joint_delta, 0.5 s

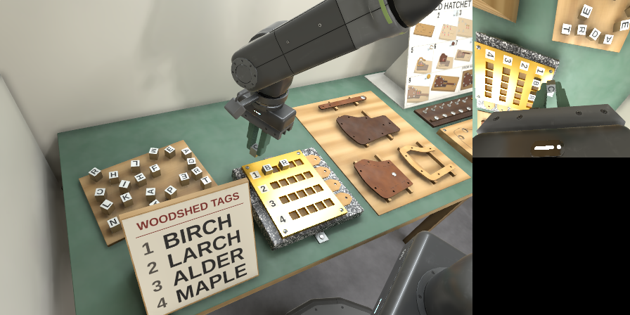R joints -4 40 95 0 45 -84, 524 -30 92, 0 0 -100, 100 -3 0, 17. Torso joints 481. Base. Camera 300 381 554, 37 -57 -74, -76 -64 10

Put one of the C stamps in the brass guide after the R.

R582468598495436660483
